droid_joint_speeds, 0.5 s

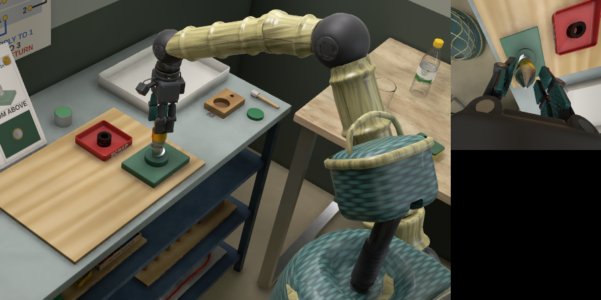R joints 147 -3 11 89 -4 -58 122, 800 -88 171, 0 0 -100, 95 -31 0, 46. Torso joints 512. Camera -334 827 1276, 54 -56 -63, -62 -77 16

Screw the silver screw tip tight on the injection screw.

[-0.13, 0.37, 0.44, 0.00, -0.65, -0.10, -1.62, 0.59, 0.001]
